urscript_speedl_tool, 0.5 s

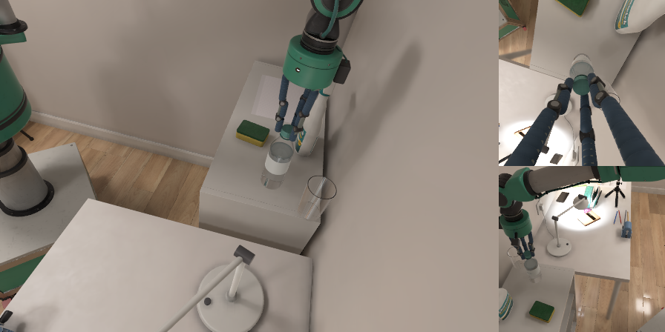R 156 416 502, 0 100 0, 63 0 78, 32. Camera 619, 11 74 66, 99 -15 0

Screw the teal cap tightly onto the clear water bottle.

speedl(in_tool([0.000, 0.000, -0.001, 0.00, 0.01, 1.94]), a=5)
rq_move(255)
